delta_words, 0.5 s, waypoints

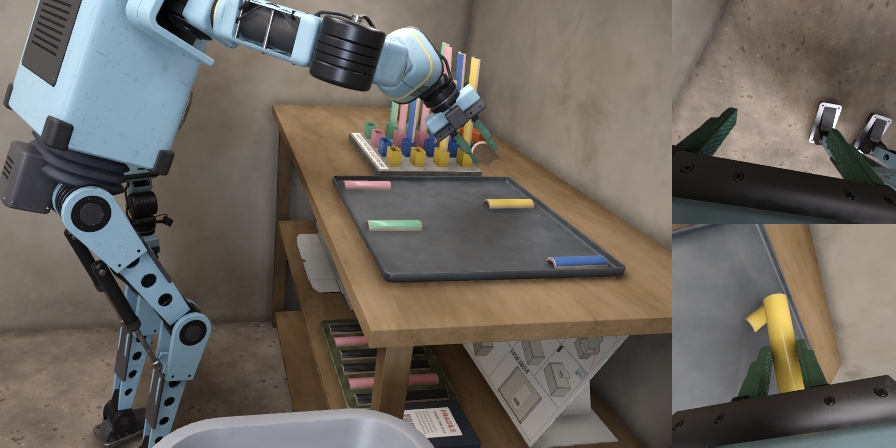R 318 341 1221, 70 72 -6, 72 -70 -4, 31. L -500 909 1693, 1 100 0, 61 0 -80, 110. Base. Camera 1287, 3 39 92, 100 -7 0

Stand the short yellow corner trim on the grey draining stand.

R left 59 up 28 away 111 tipnear 37 ccw 38 tipright 7 close 30 L right 1 tipaway 0 B501500500
